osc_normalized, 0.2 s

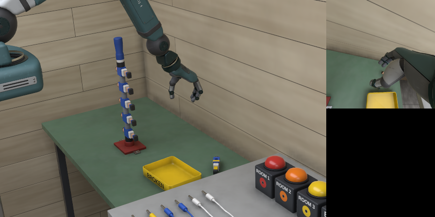R 655 37 943, -4 32 -95, 89 -41 -18, 57, tips 15 11 124, 21 82 125, 4 83 126. Base. Camera -279 -1469 1600, 46 81 -37, 85 -52 -8

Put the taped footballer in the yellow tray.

[0.044, -0.253, -0.235, 0.010, -0.086, -0.152, -0.18, 0.000, 0.000, 0.000, 0.000, 0.000, 0.000, 0.000, 0.000, 0.000, 0.000, 0.000, 0.000]
